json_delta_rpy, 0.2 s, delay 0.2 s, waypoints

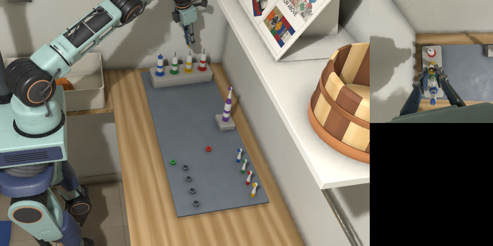R 614 464 198, 24 6 -97, 26 -97 0, 20. Base. Camera 204 -951 1132, 20 69 -69, 97 -22 6

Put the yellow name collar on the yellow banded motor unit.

{"arm": {"position": {"x": 0.7, "y": 3.8, "z": -12.8}, "rotation": {"roll": 0.3, "pitch": -0.3, "yaw": 0.0}, "grip": 0.10}, "base": {"forward": -0.6, "left": 0.2, "turn_left": 0.0}}
